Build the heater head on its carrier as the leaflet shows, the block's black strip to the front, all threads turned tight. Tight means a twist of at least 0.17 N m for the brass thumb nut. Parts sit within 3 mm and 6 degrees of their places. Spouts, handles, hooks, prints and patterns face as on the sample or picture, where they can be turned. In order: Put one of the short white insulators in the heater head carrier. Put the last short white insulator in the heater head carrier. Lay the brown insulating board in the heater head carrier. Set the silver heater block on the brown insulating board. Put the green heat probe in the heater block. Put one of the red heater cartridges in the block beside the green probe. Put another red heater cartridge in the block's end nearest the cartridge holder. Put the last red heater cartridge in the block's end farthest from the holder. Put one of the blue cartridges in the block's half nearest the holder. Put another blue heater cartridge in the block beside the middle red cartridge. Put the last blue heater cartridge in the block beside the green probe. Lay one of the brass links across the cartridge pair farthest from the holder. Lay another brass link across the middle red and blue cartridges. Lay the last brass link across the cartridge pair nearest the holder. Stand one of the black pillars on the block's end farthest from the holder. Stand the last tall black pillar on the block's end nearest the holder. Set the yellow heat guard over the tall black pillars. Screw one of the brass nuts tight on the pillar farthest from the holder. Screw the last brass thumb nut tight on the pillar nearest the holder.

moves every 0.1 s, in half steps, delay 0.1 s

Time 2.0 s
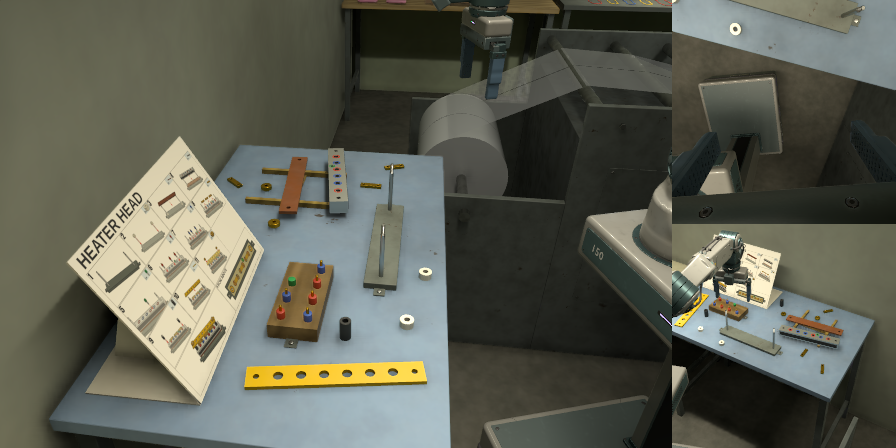C533 R567589507500600500481500598110e655527511

hold
B500500497
B501500490
B502500480
B504500469
B505500459
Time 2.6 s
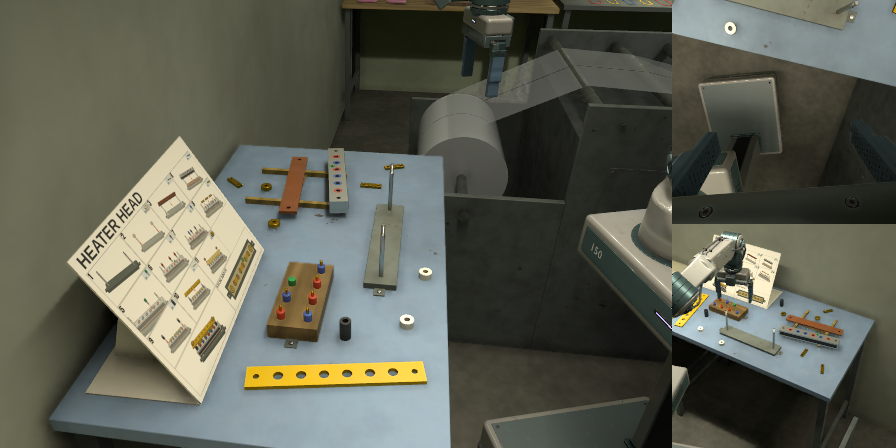C533 R568589510500600500483500599110e656527512

R501500503 B506500450
B507500442
B508500436
B508499429
B509499424
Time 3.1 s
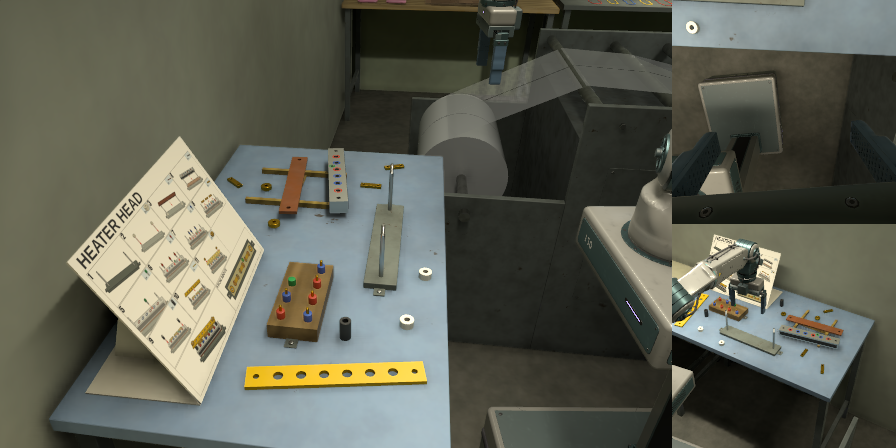C533 R577589527501600500502500600110e663527513

B509499419
B510499417
R500500500 B510499415
B510499415
B510499416
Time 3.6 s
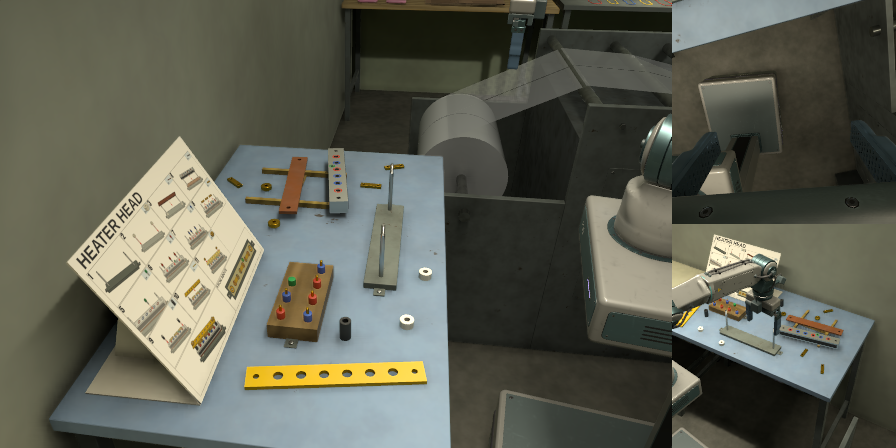C533 R598589552501600500533500594110e675527511

B510499418
B509499422
B509499427
B508499432
B507499439
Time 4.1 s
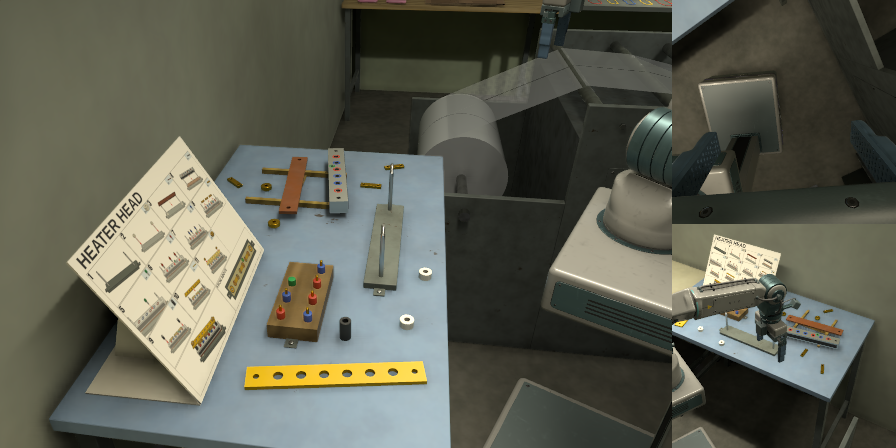C533 R623589567501600500558500581110e685527507

B506499447
B505500456
R498500499 B504500465
B503500474
B502500484
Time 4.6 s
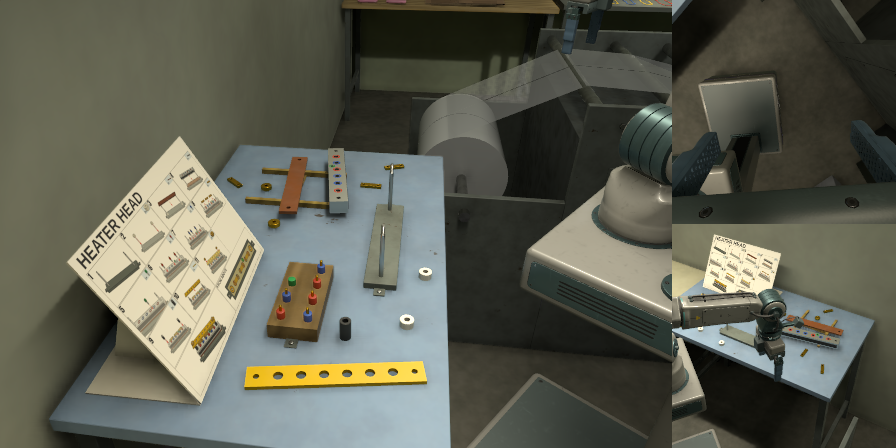C533 R639589572501600500571500571110e691527502

R498500499
hold
hold
hold
hold
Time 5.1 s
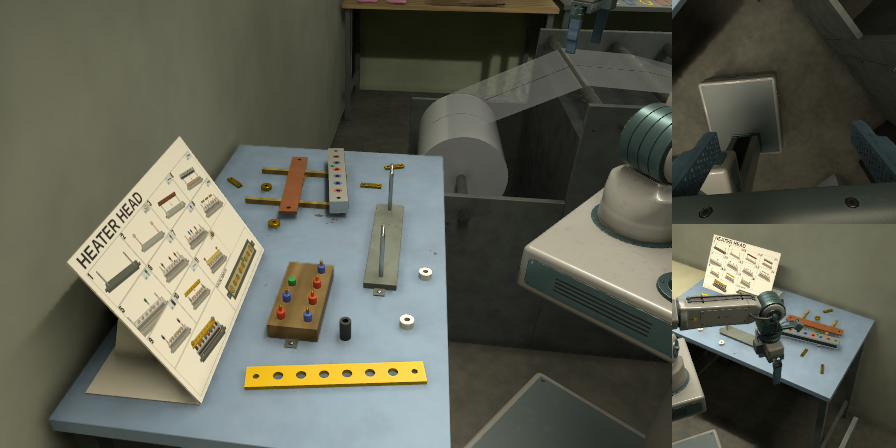C533 R641589573501600500573500569110e692527501

B502500504
B508500515
B516500531
R495500502 B525501548
B531502562
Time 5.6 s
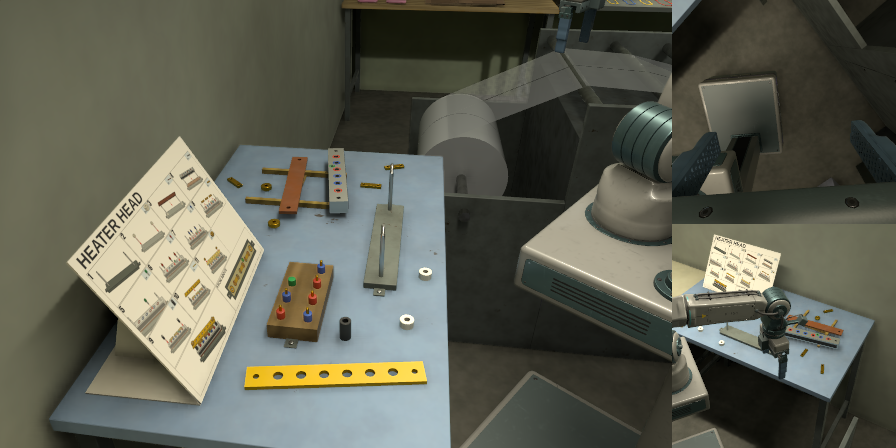C533 R633589575500600500569500573110e688527505

R496500500 B536502570
B538503574
B539503576
B538503576
B536503568
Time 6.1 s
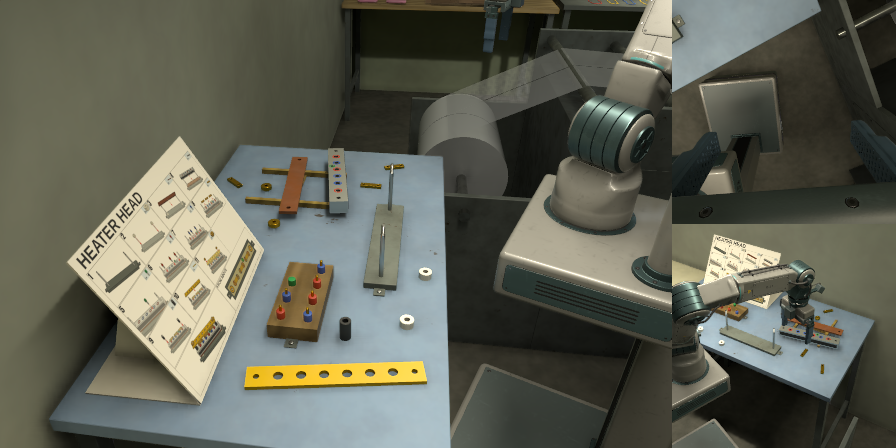C533 R593589579501600500550500586110e662527524

B531502559
B525502546
B517501531
R504500500 B509501516
hold
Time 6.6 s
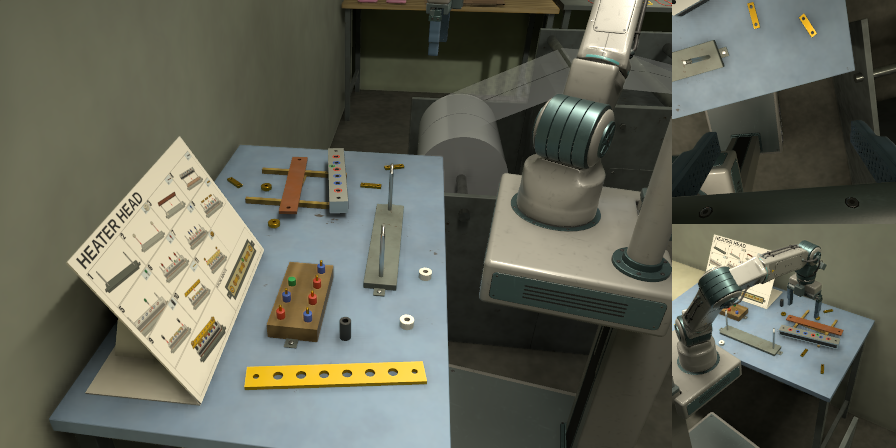C533 R559589574501600500532500595110e638526535

hold
hold
hold
R499502497500500500497 B500500500
R498512484499502497500
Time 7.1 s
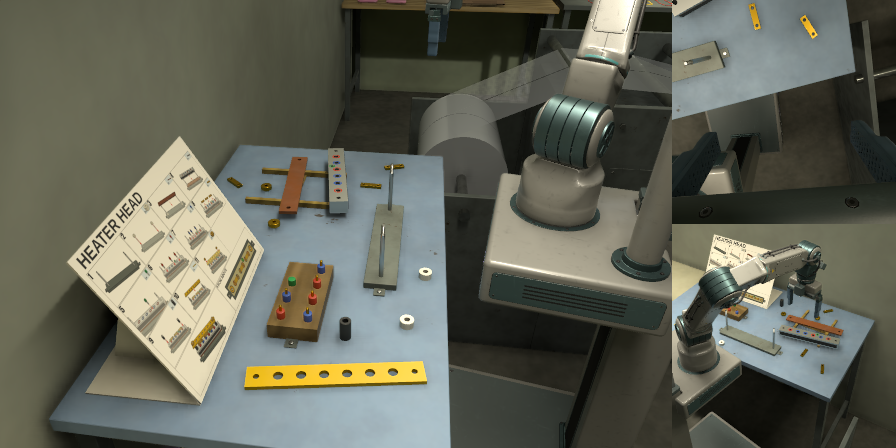C533 R559589574501600500532500595110e637527535

R497524466498506495491
R493544440497512492500
R489560419496516489492
R490568408494516489500e473480482
R489568406494516489493e469482486
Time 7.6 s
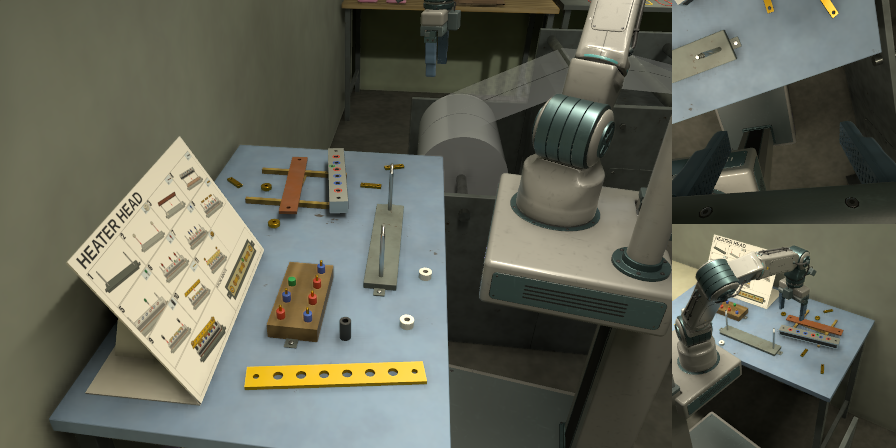C533 R558600561507600497540500592092e634523532

R489568406494516489500e461482490
R490568404494516489492e451482492
R490568404492516488500e445486496
R489568406491518490492e439490500
R487568405491518490500e436496507
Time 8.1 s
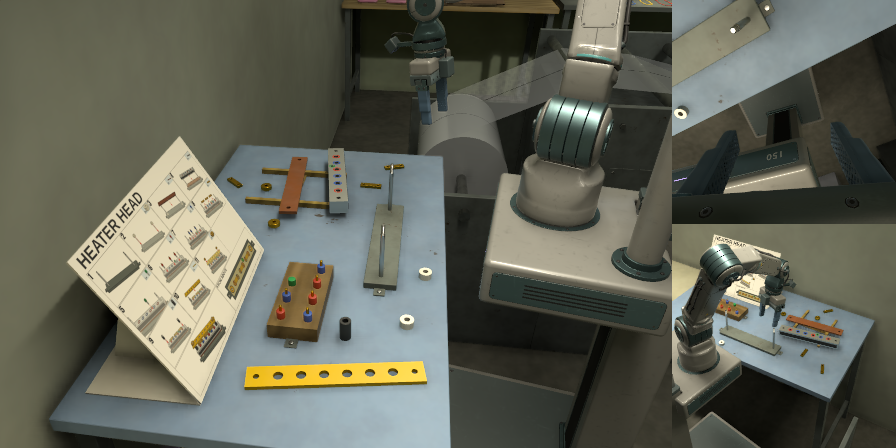C533 R555618536517598490553499585069e622519529

R489568406491516490493e430502515
R489568406491516490500e426508525
R489568406491516492492e420516533
R487568405491516492500e414526537
R487568405491516492493e405534537
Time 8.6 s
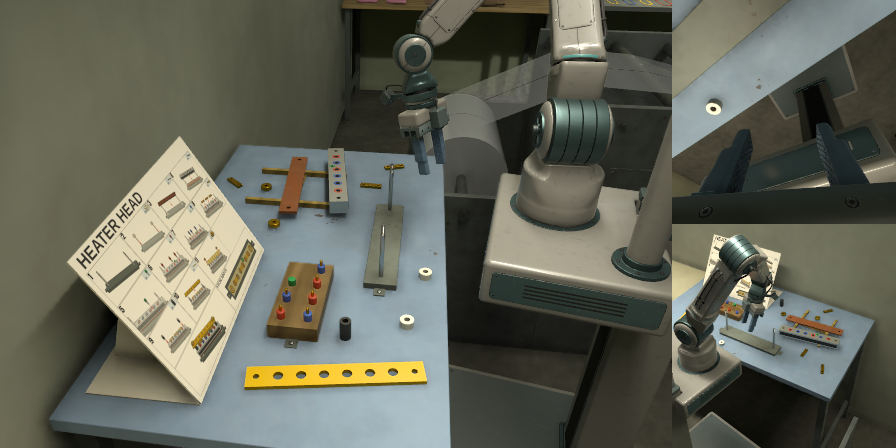C533 R552634513523596481565500576054e603520533

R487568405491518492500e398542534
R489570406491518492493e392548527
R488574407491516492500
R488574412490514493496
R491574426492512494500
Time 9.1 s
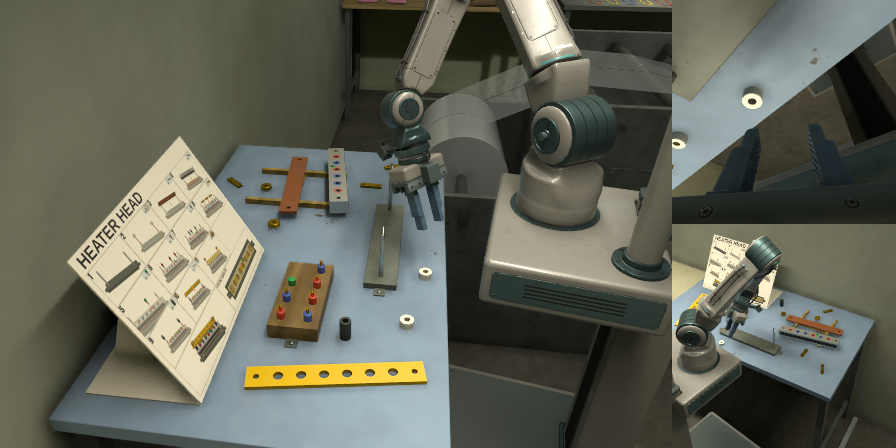C533 R548655487527591469576499565036e575531541

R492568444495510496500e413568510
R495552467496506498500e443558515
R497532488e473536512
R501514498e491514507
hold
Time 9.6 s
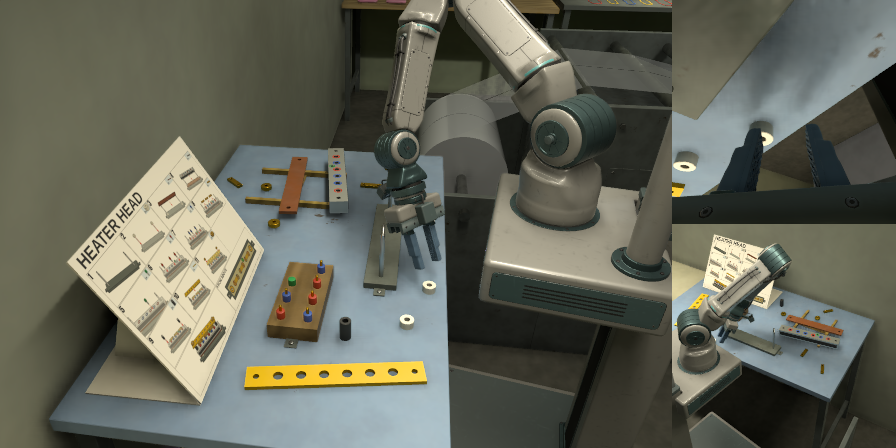C533 R547669476528589463580500560036e556546544

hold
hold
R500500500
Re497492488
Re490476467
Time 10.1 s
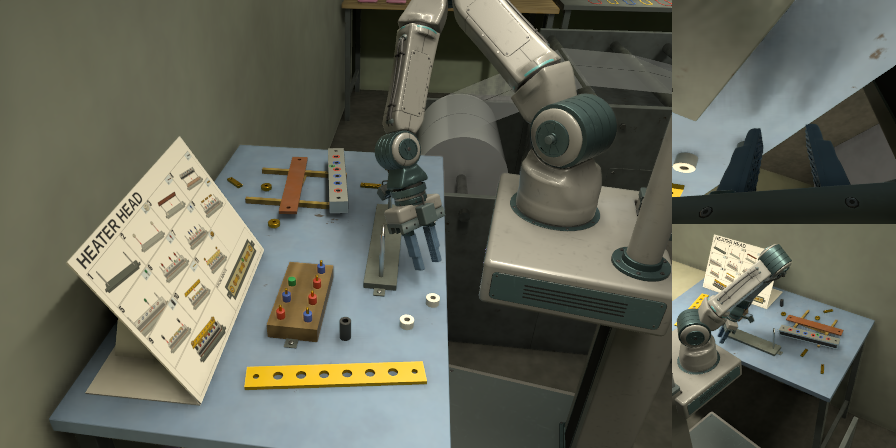C533 R547669476527589463580500560036e555547544

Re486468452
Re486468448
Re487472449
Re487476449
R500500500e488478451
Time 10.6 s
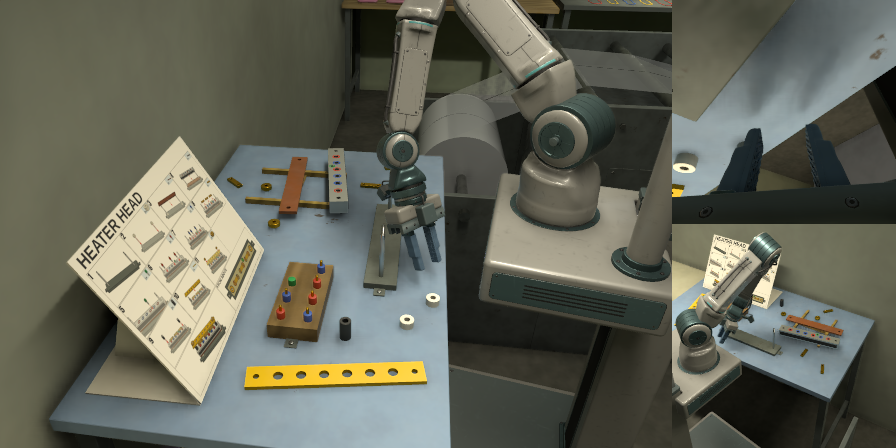C533 R547669476527589463580500560036e552540533

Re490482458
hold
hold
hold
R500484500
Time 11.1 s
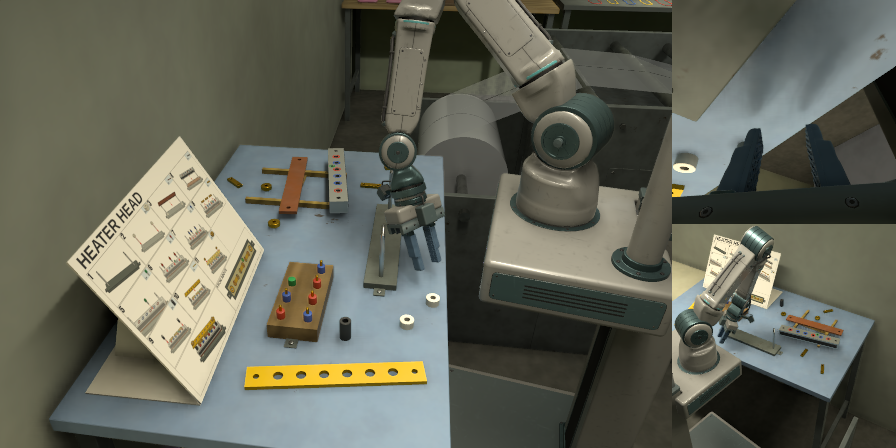C533 R546669476527589463580500560036e550536525

R501462498501498498500e534476506
R502436490500486500500e552466510
R503422484500472500500e554468511
R503436473500452500500e524490510
R503464464500438500500e481522514
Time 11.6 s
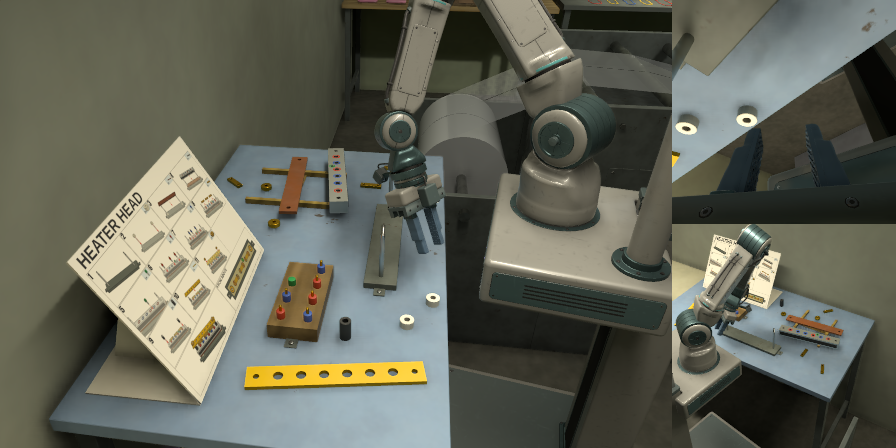C533 R547656474532589468571500570036e560530526

R500494459500430500500e439552515
R500514459500428500500e416574512
R500532459500428500500e402594501
R500544461500430500500e399606491
R497556466500442500500e407608483
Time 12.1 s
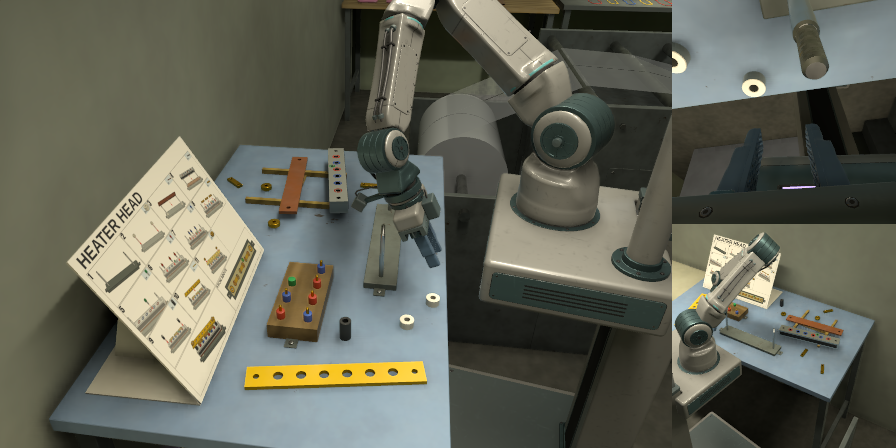C533 R547657463545589494515499599036e545544529

R498560475500458500500e423618497
R499550487500478500500e450598509
R500532496499492502500e477560512
R503514499e493524506
hold
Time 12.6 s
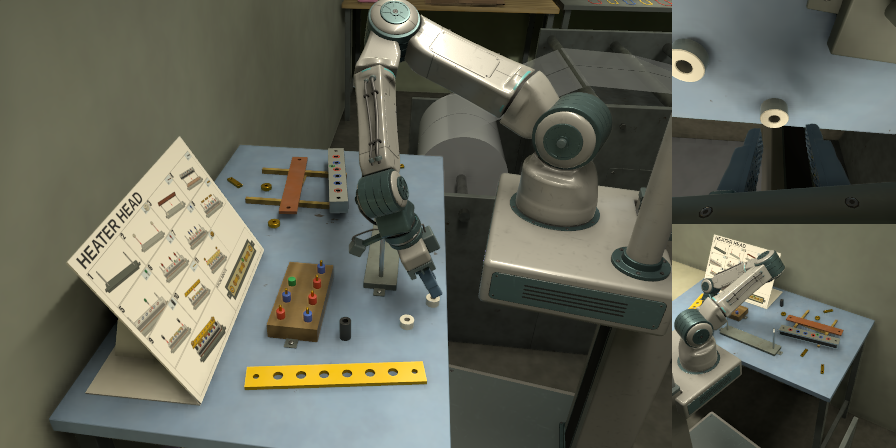C533 R547669459545589506488499599036e528569528

R500500500
hold
R500500500
R501506494e494520504
R500514489e488542508
R500522491e487552510
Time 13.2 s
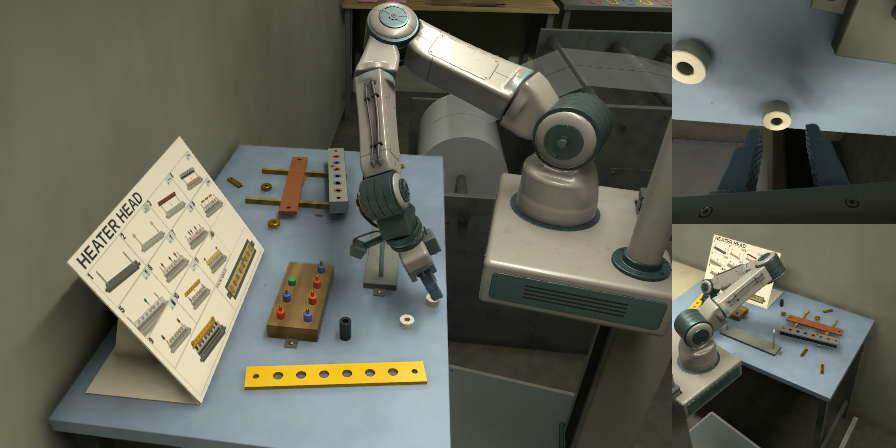C533 R547670458545589506489499599036e527571529

R502528496e490546509
R503524499e493534506
R500516500
hold
R500502500
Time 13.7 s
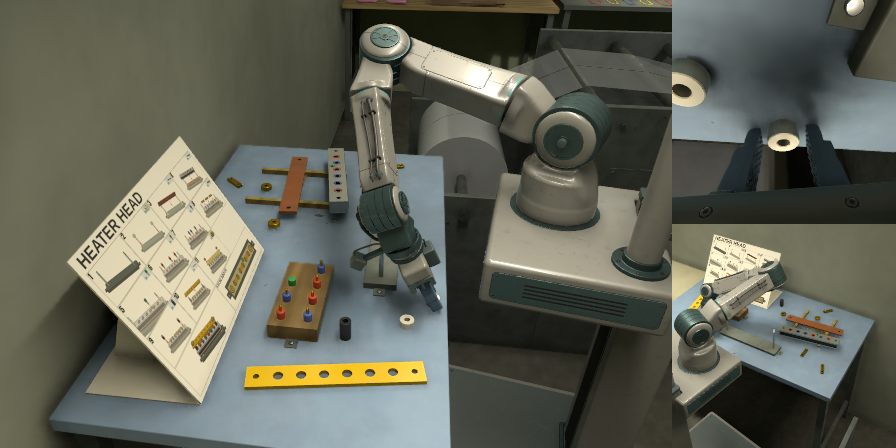C533 R547676457545589506489499599036e525581531

hold
R500500500498500499464
hold
hold
hold
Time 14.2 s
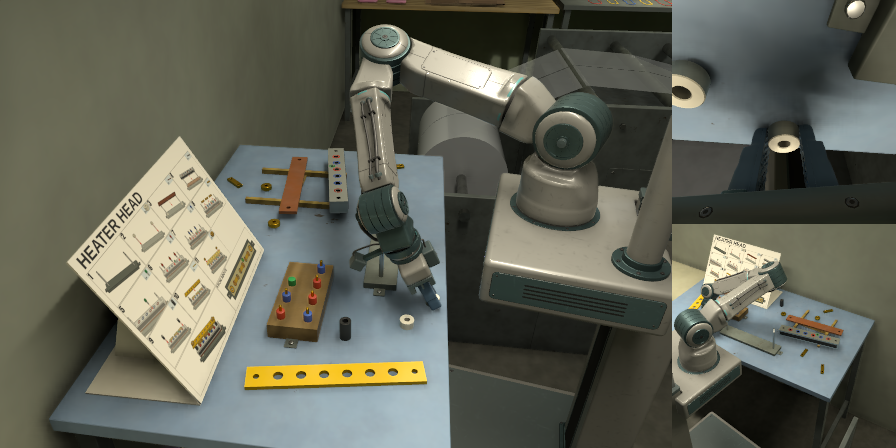C533 R547676457545589505489500599025e525581531

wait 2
R499480502502500501500
R498458504
R491428507
R481404514
R468396523501500498500e541446531
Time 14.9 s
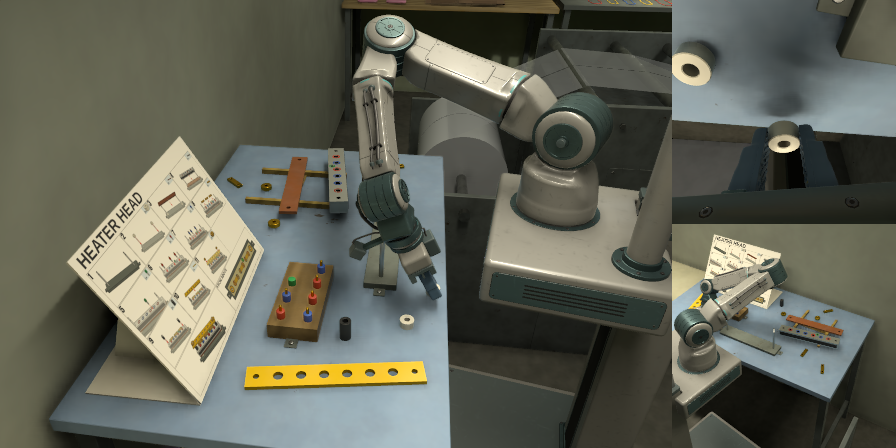C533 R546668458545589506489499599025e528575532

R458398532e543454532
R444406539e542462529
R437414545
R434428546
R437444545500498500500
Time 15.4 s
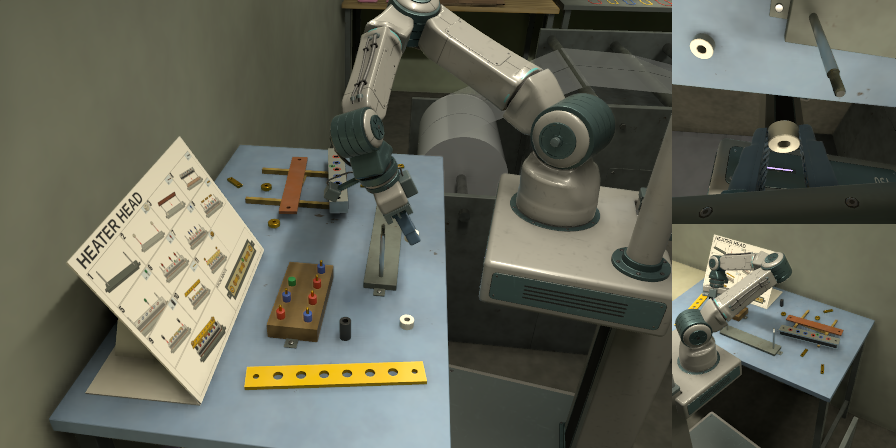C533 R534642466545589506489499599025e539563540

R451478533
R469510521
R484526511e489522504
R495526502
R500516500
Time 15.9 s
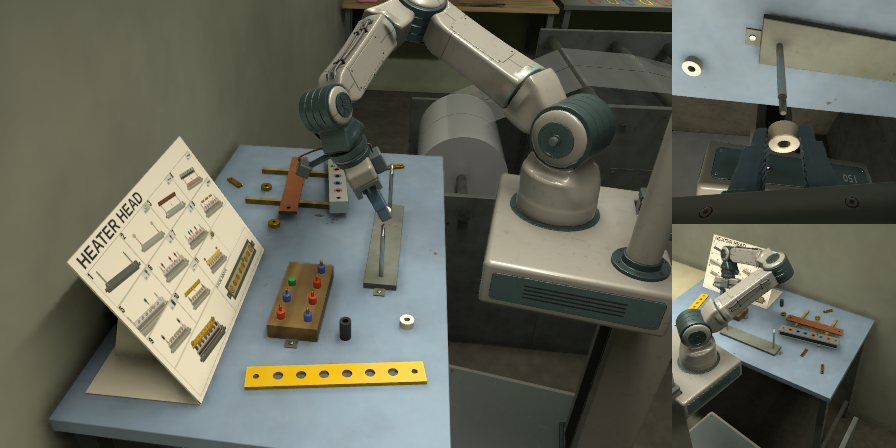C533 R524637474545589506488499599025e541563542

hold
hold
R502506501
R504516502500502500500
R502522501
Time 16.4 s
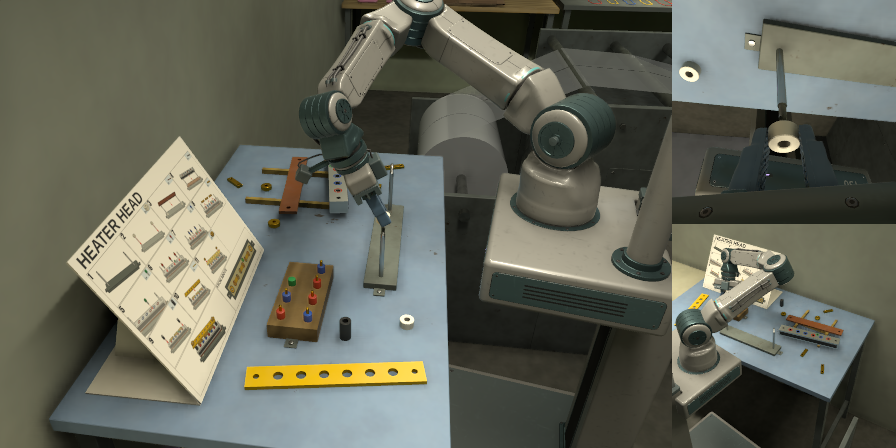C533 R523640474545589506488499599025e540564543

R500528500
R500534500
R500542500
R500552500
R500564500e484540502
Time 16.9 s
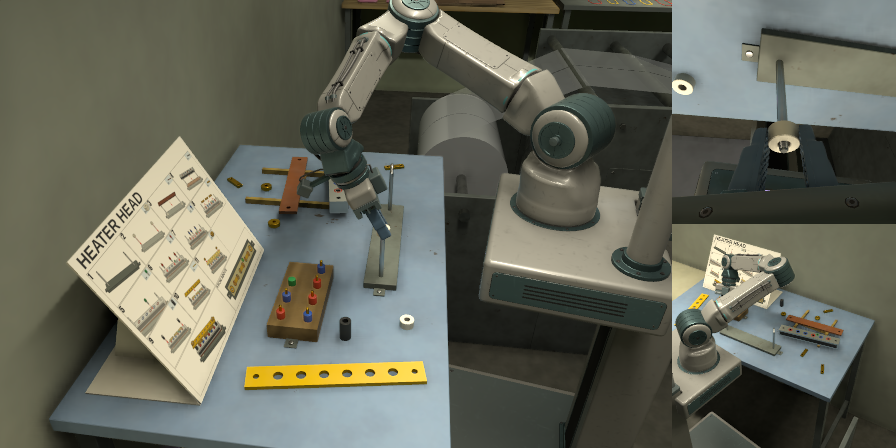C533 R524647474545589506489499599025e538568543

R500568500
R500568500
R501564498e482522490
R501558498e482510481
R500542500e489502486
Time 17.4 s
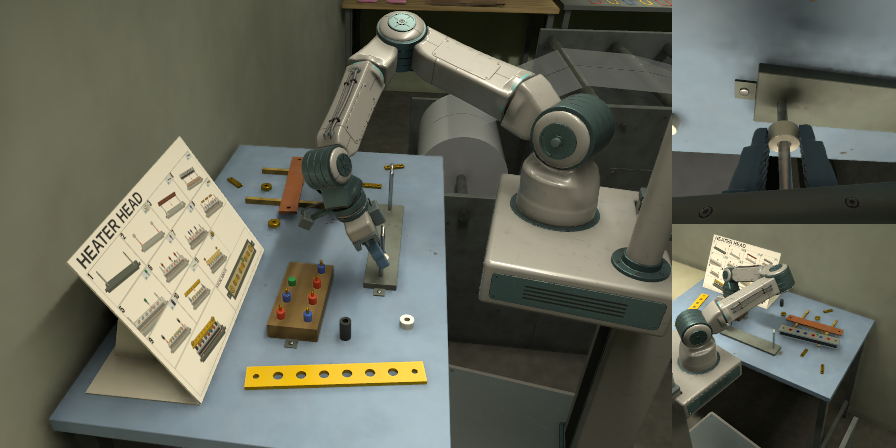C533 R524664474545589506489499599025e533578542

R500526500e494504493
R500512500
hold
hold
R499502502500500500510
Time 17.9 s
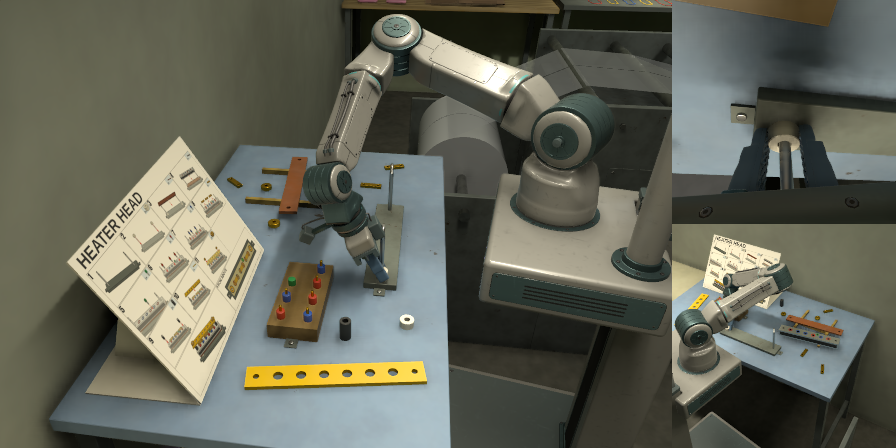C533 R524672474545589506489499599025e531578539

R499502502500500500508
R501502498
hold
hold
hold
Re499486493
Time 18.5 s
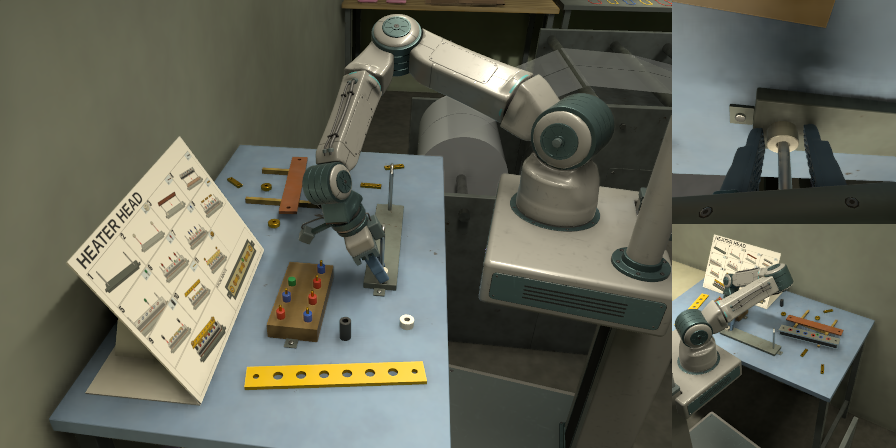C533 R524672474545589506489500599032e532579540

Re496458474
Re495440461
Re497436453
Re497444453
Re498460464
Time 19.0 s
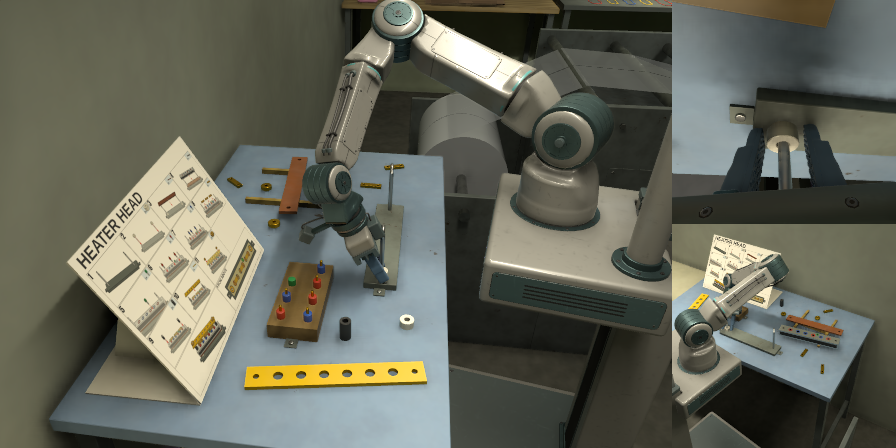C533 R524672474545589506489500599032e531568533

hold
hold
hold
R501486498e504504511
R501468498e512504527
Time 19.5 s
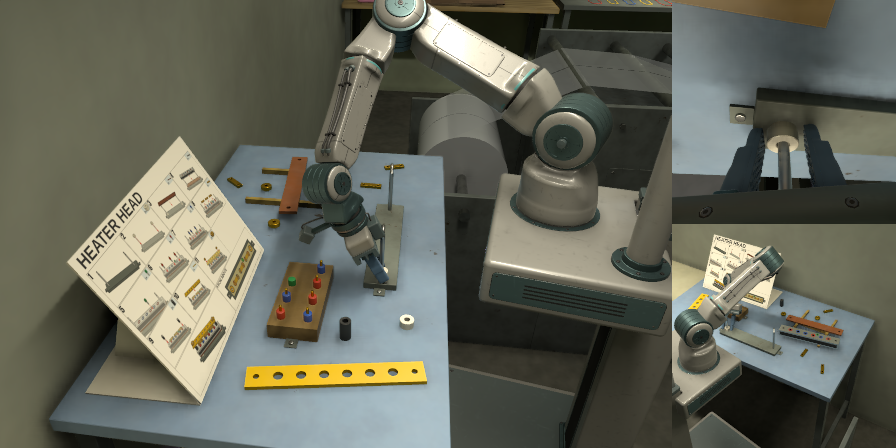C533 R524672474545589505489500599032e531563528

R502440501e524502541
R502416501e533480534
R500402500e539454517
R500400500
R500412500
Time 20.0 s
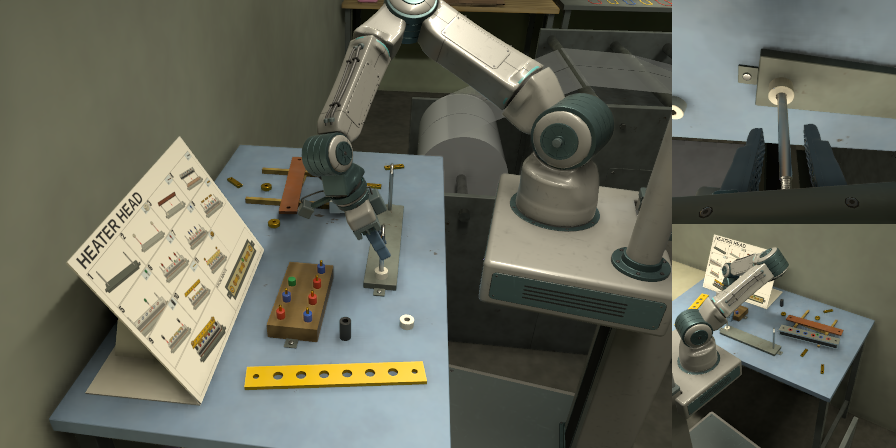C533 R524656474545589505489500599033e537559535

R500428500
R500450500
R500470500
hold
hold
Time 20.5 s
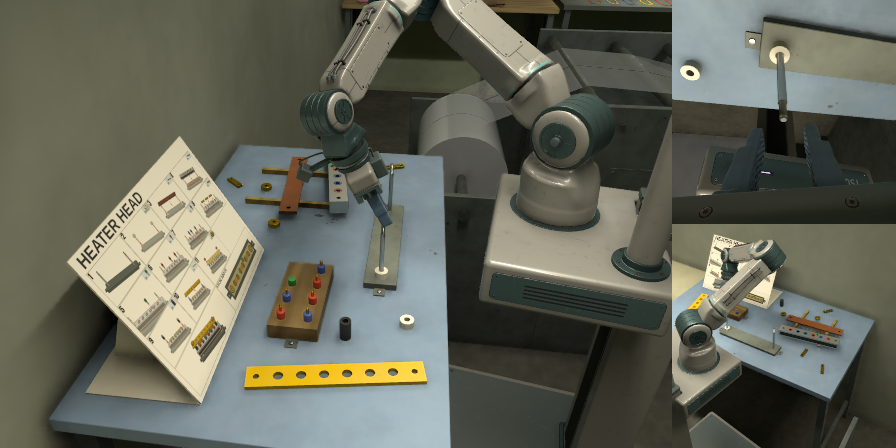C533 R524640474545589506489499599033e544550535

R500500500
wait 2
R499496502
R497490501497502503500
R495478502496502505500
R494466504495502507500
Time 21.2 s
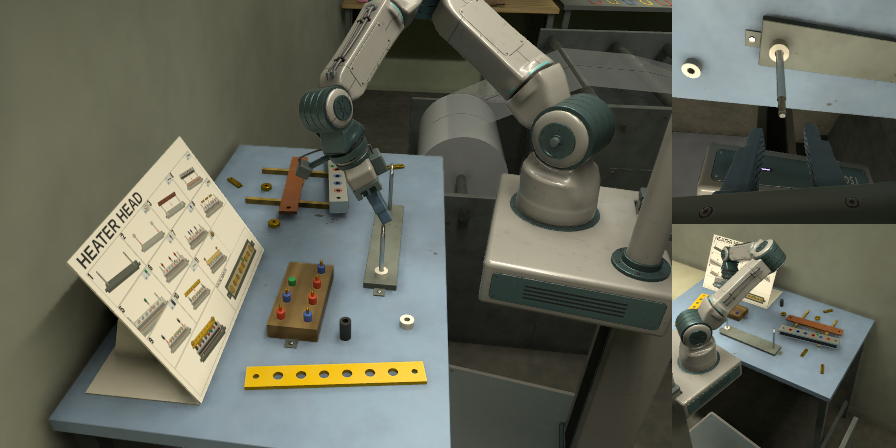C533 R523638474545589505489500599033e545549535

R492456503494502508500e537464505
R492444503493504512500e549454502
R492434503494504515500e558450501
R495428502493504517500e566446498
R497422501492502518500e573442493
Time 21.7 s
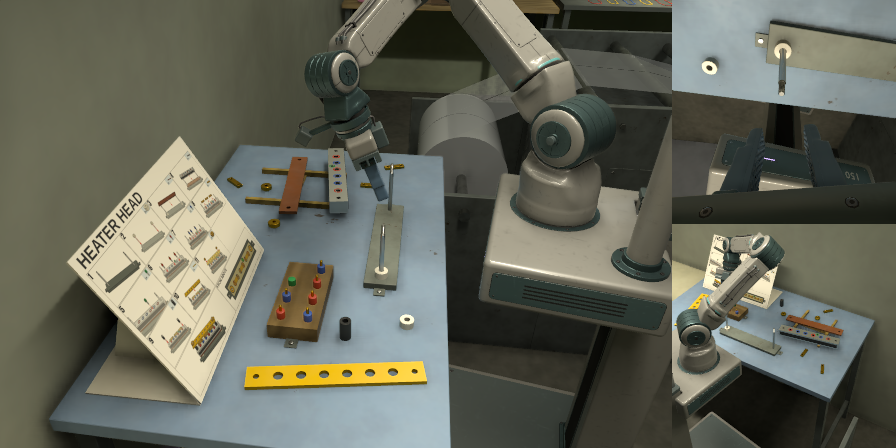C533 R521625475536593499492505600033e555540536

R502418496494502519500e579438484
R506416492496500520500e584438473
R510418487498498521500e587438460
R515424480498498519500e589438447
R519432471501496518500e583442434
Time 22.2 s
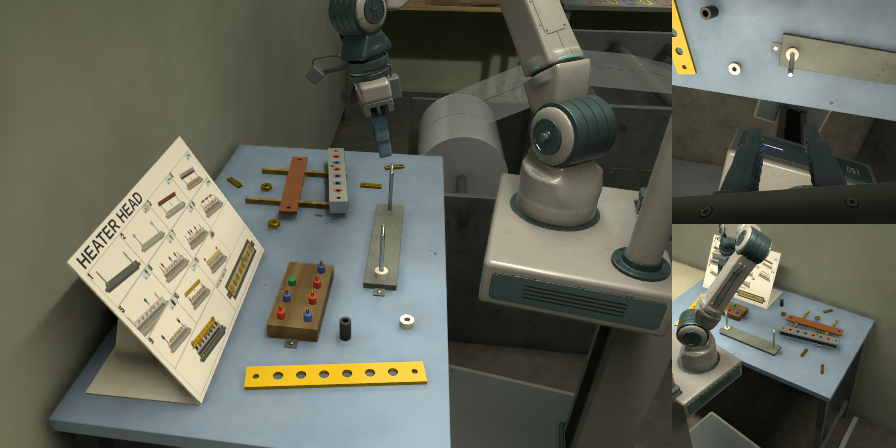C533 R522606474521598494492508599033e577524531

R520444463504494515500e576446420
R522460455508492512500e567452407
R520476450509492508500e556460396
R517494446511492505500e542468388
R513512445511494500500e527478383
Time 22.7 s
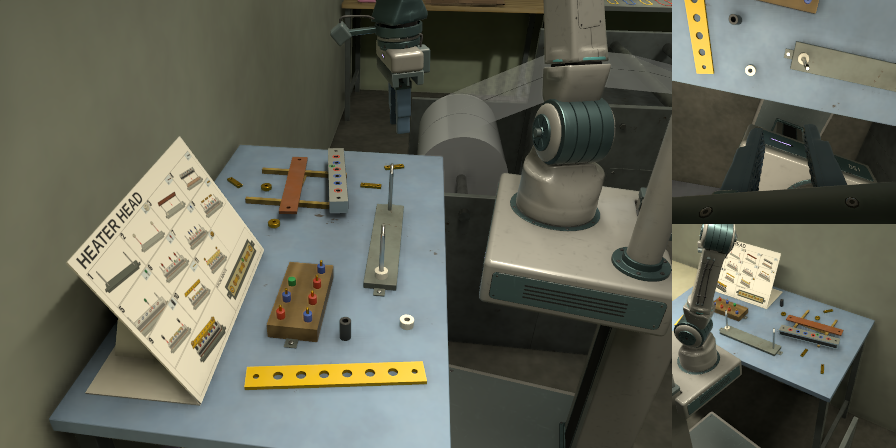C533 R527591463506600499485502599033e596510509

R510530448512494498500e512486383
R506546452511496494500
R503558458509498489500
R498566464507498488500e467512405
R499572471506500485500e454516419
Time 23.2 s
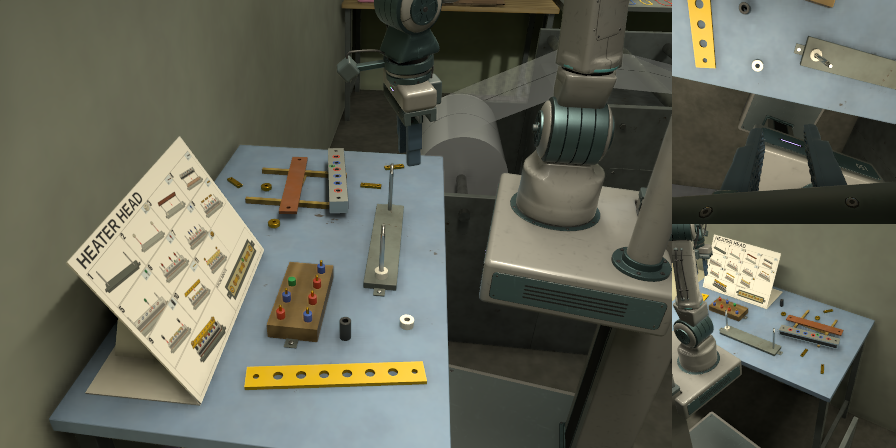C533 R529600450510599509480493598033e598507479

R500576480505504483500e444520432
R501578483504506482500e441524440
R504578486501506483500e441526450
R506574492499506482500e439526460
R507570494497506481500e438528471
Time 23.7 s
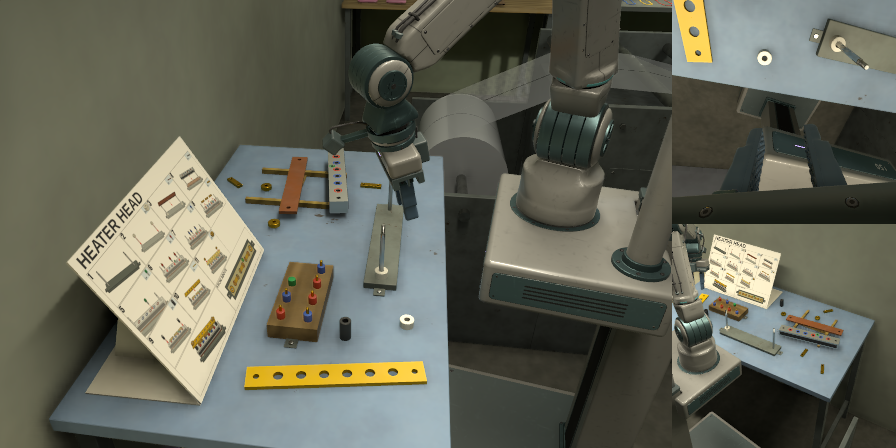C533 R530620444525596513482491598033e583513461

R507564494496506483500e442528479
R509556495496506485500e447526486
R511548496495506487500e452524490
R511542496495506487500e459522495
R508534497496504489500e466518498
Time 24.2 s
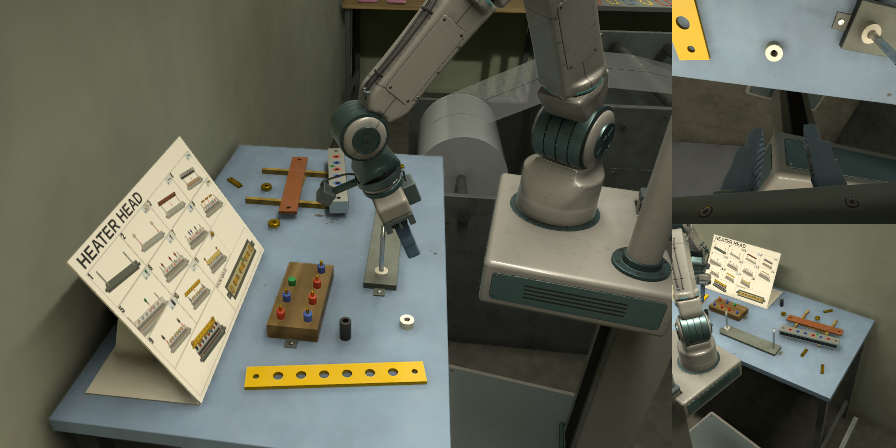C533 R532636443540591509486497599033e569520455

R505524498497504492500e474514500
R504514500
R503508499
hold
R500500500
